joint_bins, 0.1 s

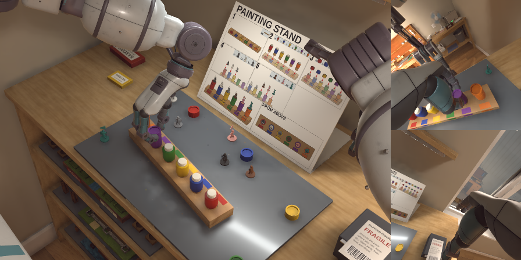R joints 105 55 -91 115 54 -74 72, 705 -208 400, 12 1 -99, 99 -10 12, 119, tips 21 -14 152, 30 130 154, 6 130 155. L joints 91 46 -108 86 113 -93 -137, 574 297 97, 0 0 -100, 99 11 0, 22, tips 27 -35 153, 34 -80 154, 7 -73 153. Torso joints 561. Camera 55 -473 997, 46 55 -70, 76 -64 0

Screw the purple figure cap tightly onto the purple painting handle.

128 128 128 128 128 128 128 255 128 128 128 128 128 128 128 128 128 128 128 128 128 128 128 128 15 128 128 128 128 128 128 128 128 128 128
